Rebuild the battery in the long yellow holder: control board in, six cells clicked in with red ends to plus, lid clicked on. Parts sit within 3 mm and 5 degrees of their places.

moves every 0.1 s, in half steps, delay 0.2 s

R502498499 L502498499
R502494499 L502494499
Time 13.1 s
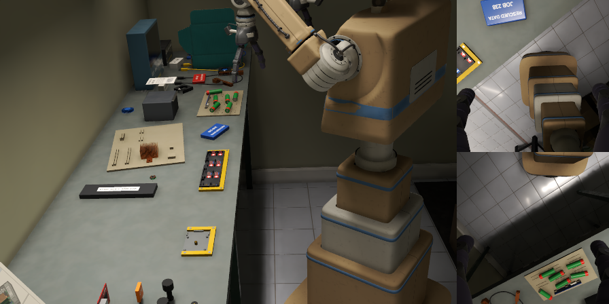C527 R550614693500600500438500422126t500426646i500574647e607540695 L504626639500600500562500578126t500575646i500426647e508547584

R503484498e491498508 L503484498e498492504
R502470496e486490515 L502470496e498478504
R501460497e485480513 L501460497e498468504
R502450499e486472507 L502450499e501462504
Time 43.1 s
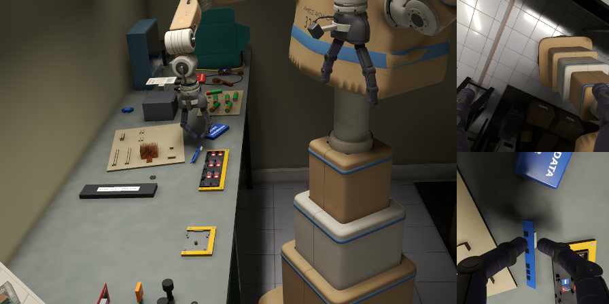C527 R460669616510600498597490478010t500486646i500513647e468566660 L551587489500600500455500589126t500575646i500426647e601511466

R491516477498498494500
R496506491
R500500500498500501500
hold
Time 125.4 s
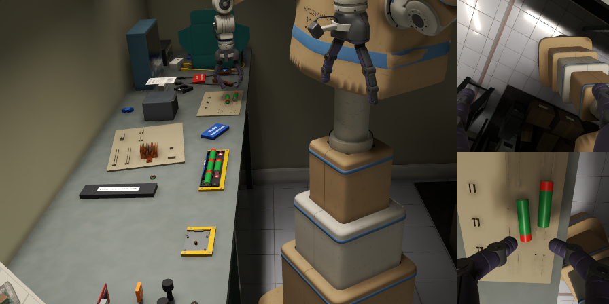C527 R486662715500600499600500494034t500475646i500525647e530564719 L551587490500600500455500589126t500575646i500426647e601511466

R509520516
hold
hold
hold
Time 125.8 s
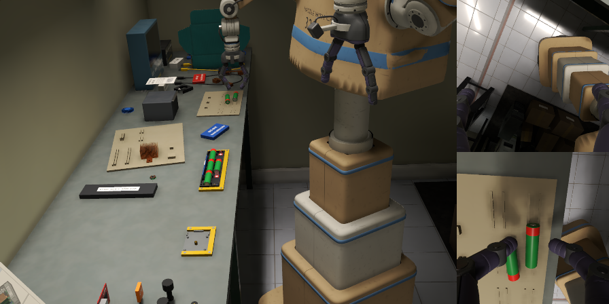C527 R490668725500600499600500494034t500475646i500525647e532565719 L551587490500600500455500589126t500575646i500426647e601512466

hold
hold
hold
R502496496
R504496495
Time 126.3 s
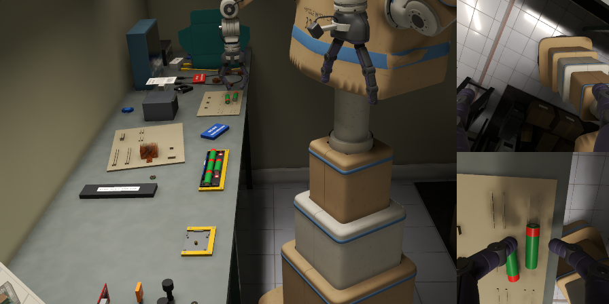C527 R489668725500600500600500494034t500475646i500525647e532565719 L551587490500600500455500589126t500575646i500426647e601511466

hold
hold
hold
R502510499t500505500i500495500
R501522497
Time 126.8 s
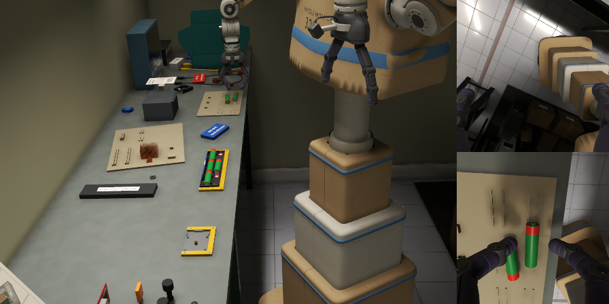C527 R490668725500600500600500494034t500475646i500525647e532565719 L551587490500600500455500589126t500575646i500426647e601511466

R502528499t500505500i500495500
R502528499501502502500t500505500i500495500
R502518499t500505500i500495500
R502506499t500505500i500495500
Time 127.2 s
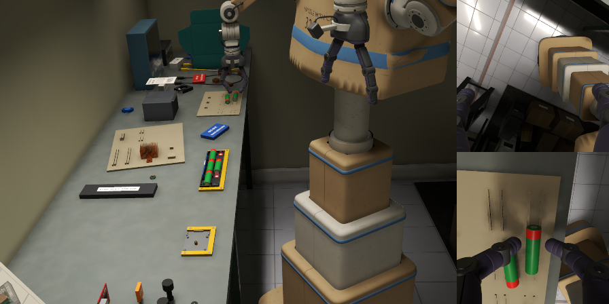C527 R489673724500600500600500494025t500480646i500521647e529566719 L551587490500600500455500589126t500575646i500426647e601511466

R503500501500500500500t500505500i500494500
Rt500501499i500498499
Rt500506497i500489495
R502494499t500513494i500480491
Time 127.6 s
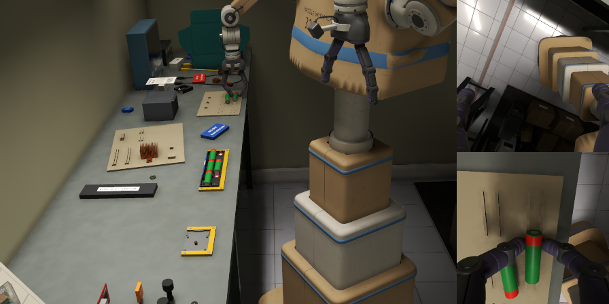C527 R489676724500600500600500493015t500485646i500517647e528567719 L551587490500600500455500589126t500575646i500426647e601511466

R503472498t500517492i500475488
R502446492i500476489
R488434462e517484503
R471432426t500516493e496492501
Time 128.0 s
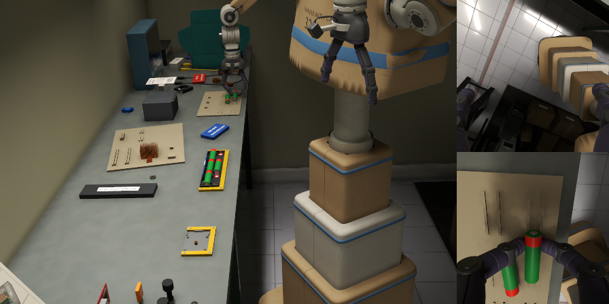C527 R489674724500600500600500493012t500486645i500515646e529566719 L551587490500600500455500589126t500575646i500426647e601511466

R456450397e468500495
R450472381
R448482375498498501500
R453484375498498504500
